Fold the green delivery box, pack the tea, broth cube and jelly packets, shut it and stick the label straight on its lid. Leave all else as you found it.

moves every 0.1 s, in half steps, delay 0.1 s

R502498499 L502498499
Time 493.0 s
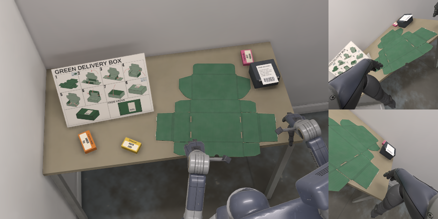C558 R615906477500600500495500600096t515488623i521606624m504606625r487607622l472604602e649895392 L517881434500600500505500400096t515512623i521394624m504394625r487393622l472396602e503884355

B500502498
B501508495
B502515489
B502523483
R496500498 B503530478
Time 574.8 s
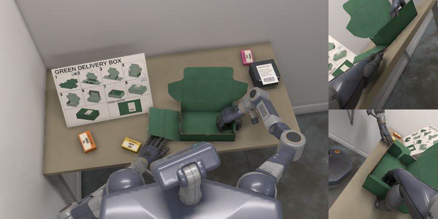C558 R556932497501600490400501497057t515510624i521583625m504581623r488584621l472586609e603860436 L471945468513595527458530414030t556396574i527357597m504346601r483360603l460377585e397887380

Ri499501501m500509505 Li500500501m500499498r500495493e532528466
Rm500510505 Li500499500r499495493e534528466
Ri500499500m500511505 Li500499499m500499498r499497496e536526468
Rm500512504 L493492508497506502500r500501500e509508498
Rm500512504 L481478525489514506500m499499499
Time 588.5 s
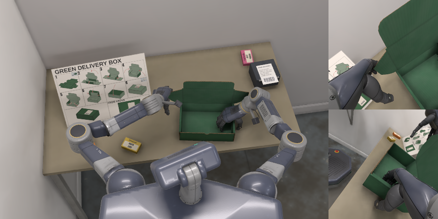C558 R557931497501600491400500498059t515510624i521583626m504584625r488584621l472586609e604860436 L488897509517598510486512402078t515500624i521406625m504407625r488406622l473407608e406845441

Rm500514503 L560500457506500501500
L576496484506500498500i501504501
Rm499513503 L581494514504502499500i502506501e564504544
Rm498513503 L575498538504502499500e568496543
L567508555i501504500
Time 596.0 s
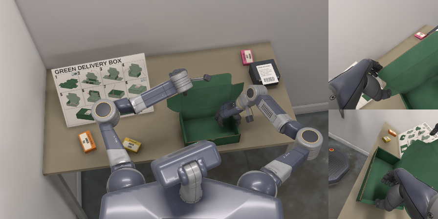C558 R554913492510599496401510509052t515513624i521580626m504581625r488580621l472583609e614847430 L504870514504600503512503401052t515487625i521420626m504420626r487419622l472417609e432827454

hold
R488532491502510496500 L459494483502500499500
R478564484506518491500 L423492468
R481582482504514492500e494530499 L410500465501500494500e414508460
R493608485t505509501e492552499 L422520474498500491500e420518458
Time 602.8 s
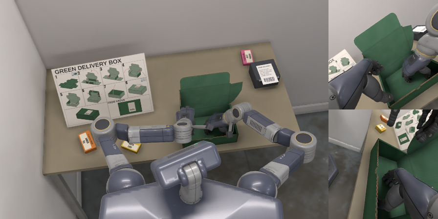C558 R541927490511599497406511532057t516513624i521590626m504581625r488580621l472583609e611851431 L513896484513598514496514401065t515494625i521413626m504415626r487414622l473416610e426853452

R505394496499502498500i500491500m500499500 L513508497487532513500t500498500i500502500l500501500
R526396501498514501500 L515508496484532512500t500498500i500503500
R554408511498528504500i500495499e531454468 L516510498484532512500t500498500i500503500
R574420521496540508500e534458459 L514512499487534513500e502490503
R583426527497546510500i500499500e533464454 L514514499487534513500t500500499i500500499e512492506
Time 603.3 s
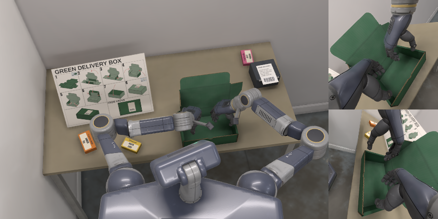C558 R549903492508600494412510546052t516513624i521581625m504580625r488580621l472583609e617839427 L516898484503600499468500405055t515489625i521419626m504419626r487419622l473417609e427850452

R583426530497548510500e528466458 L516516501487534513500t500491499i500504499m500503499e516496508
R578424533497550510500e519462465 L515518503489538511500t500499500i500501500m500501500e515498506
R561424544496556511500e505458484 L509530511490546507500t500499500e510508503
R542422561496560511500e489460506 L506544521497556502500t500502500i500498500m500499500e503522498
R520438578496550508500e474486535 L501560522500552500500i500499500m500499500
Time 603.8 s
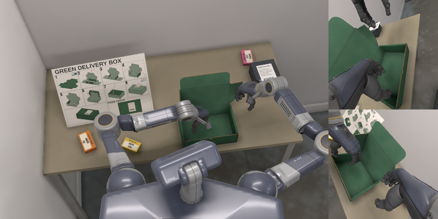C558 R570880504492599491449504586052t516513624i521580626m504580625r488580621l472583609e623826417 L520907486490599490430486430051t515486624i521420626m504420625r487419622l473417609e430850454

R501462593496538505500e456502561 L499572516500536500500
R490496589497524502500e447506569 L499578508502522499500
R483522573497512500500e446516564 L496582501502512499500
R486550544497506500500e461526545 L496566498
R490572513497502500500 L498546497
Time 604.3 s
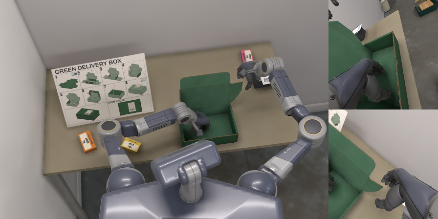C558 R569879525487599489468506595052t516513624i521580626m504580625r488580621l472583609e612827431 L520926489488599492417486445052t515487624i521419626m504420625r487419622l473417609e431860452

R493580498 L499532496
R495582494498498501500 L500528497
R495558494 L498522497
R496524498
R498504501 L494520495i501496501
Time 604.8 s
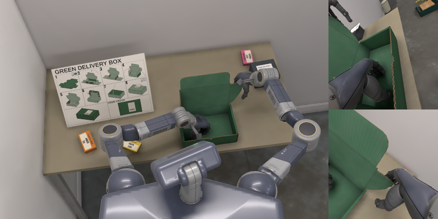C558 R567897525486598487468508594052t516513624i521580626m504580625r488580621l472583609e610838434 L521931489491599494417489445049t515487624i520423625m504422625r487419622l473417609e432864450

Li501495501m500497501
Lm500496501
Li501494501
Li501493501m500495501
R500496500
Li501492501m499495501
Li501492501m499495501
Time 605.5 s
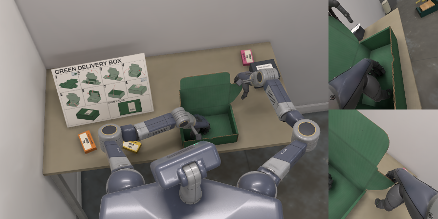C558 R567897525486598487468508594052t516513624i521580626m504580625r488580621l472583609e610838434 L520931489491599494417489445049t515487624i521423625m504421625r487419622l473417610e431865450

Li501491501m499494501
hold
R504502495499502498500 L496520495i501490501
R521508481498502497500e513494487
R536510468500502497500e531494468 Li501489501
R534506452508502501500e548492448 Lm499495502
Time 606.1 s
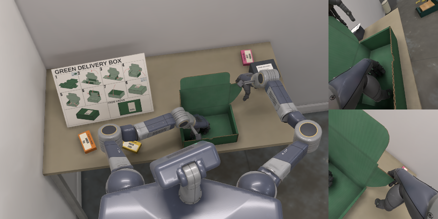C558 R570898522488598487469509595052t516513624i521580626m504580625r488580621l472583609e612837433 L520931489491599494417489445051t515487624i521422625m504420625r487419622l473417610e431865450

R522506440515502503500e558500431
R511508436516504505500e552500427 Li501488501
R499508436516504505500e543500432 Lm500495502
R483506438512502506500i500497499e532492443 Li501487501
R477504450508500504500i501497499e518482464
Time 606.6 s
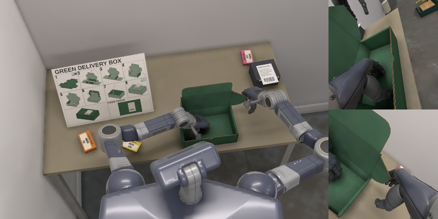C558 R573899506484599502472494596053t516513624i520583626m504580625r488580621l472583609e625836415 L520931489491599494417489445051t515487624i521422625m504420625r487419622l473417610e431865450

R484502472i501496499 Li500486500
hold
Ri501496500 Li500485500
R499500498i501496500
Li500484500
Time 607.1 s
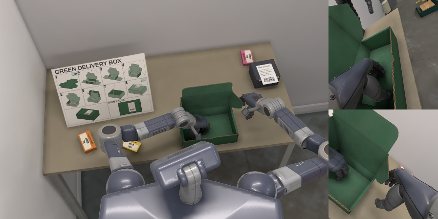C558 R571900501483599504472492596053t516513624i521581625m504580625r488580621l472583609e628833410 L520931489491599494417489445051t515487624i521422626m504420625r487419622l473417610e431865450

Ri501496500
Rt499497500i501498501m500503500r500503500l500503500 Li500483500
R483498485506508501500t499489500i501508501m500511500r500512500l500510499
R463494465512516503500t500487500i500512500m500513500r500513500l500511498e507484482 Li500483499
R443488471514514505500t500491500i500513500m500509500e507518490 Li500482499
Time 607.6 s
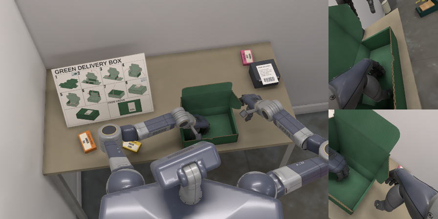C558 R567899497483598509478487597070t515504624i521589626m504590626r488591621l472592608e628831408 L520931489491599494417489445051t515487624i521422626m504419625r487419622l473417609e431865450

R434482495511506504500i501509499
R433482524507502502500 Li501484499m501495501
R437490543504500502500
R444500555504500502500i502502500
R453508564i502501500e460514563 Li500490500
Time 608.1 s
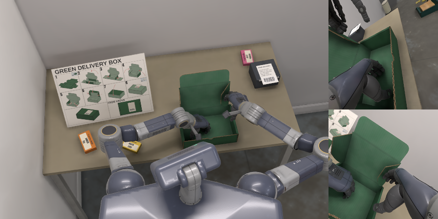C558 R552896503481597516482481597079t515500624i521595625m504593625r488594621l472594607e625837416 L520931489491599494417490445055t515486624i521414625m504419625r487419622l473417610e431865450

R467512553 Li500492500
R484512532 Li500495501m500496501
R503500485i500500499 Li501497501
R518484431 Li501498501
R523480399e548488431 Li501499500
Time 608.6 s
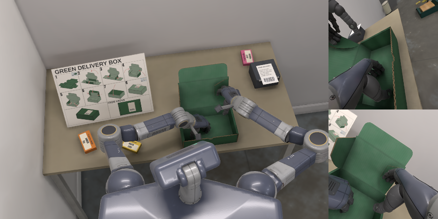C558 R547897508481597516482480596078t515500624i522594625m504593625r488594621l472594607e619840424 L520931489492600494417490445056t515487624i521413626m505418626r487419622l473417610e431865450

R523486389497498500500i499501500e541480426 Li500501500m499498500
R515492421i499500501 Li500502500
R504498466497500500500i499499501 Li501503500
Ri500498500 Li501504501m500499501
R500502500 Li501505501
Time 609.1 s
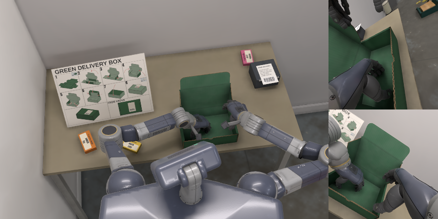C558 R551894489481597516482481596078t515500624i521594626m504593625r488594621l472594607e628837409 L521931489492600494417490445055t515487624i521414625m504418625r487419622l473417610e431865450

Li501506501m500499501
Li501506500
Li501507500
Li501508500
Li501509500
R492478506503500498500t500508500i500491500m500493500r500492500l500493502
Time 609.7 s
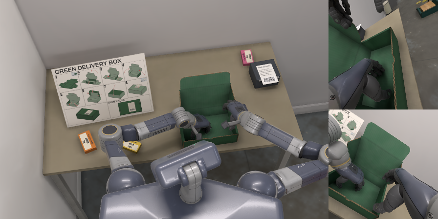C558 R551895489481597515482481597078t515500624i521593625m504593625r488594621l472594607e628837409 L521931490492600494417490445054t515487624i521416625m504420625r487419622l473417610e431865450

R480436523511500494500t500512500i500487500m500488500r500487500l500489502 Li501510500
R471404535514500492500t500512500i500487500m500488500r500487500l500487501e478448534 Li501511500
R469394539517500492500t500511500i500487500m500488500r500488500e474444535
R468394540518500491500t500510500i500495500m500493500r500495500l500497498e477474535 Li501512500
R468396540518500491500t500503500i500495500m500495500r500495500e475490539 Lm499497500
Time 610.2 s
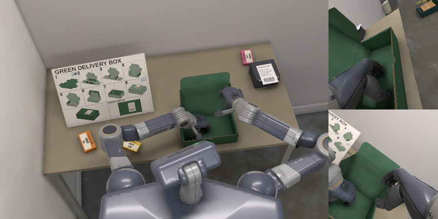C558 R545871498488595528480470593043t515517624i521575625m504576626r488576621l473578609e623827417 L521931490492600494417490445052t515487624i522418625m504420625r487419622l473417609e432865450

R471410547515500493500t500503500m500496500r500497500l500496500e470502546 Li500511500
R473434566511498494500i500499500m500499500e461494550
R474462588505496494500t501514498i500494499m500496499
R475482605504494495500t500503500i500499500m500498500
R480496589502496496500t500499500i500501500m500499500 Li499507500m501498500
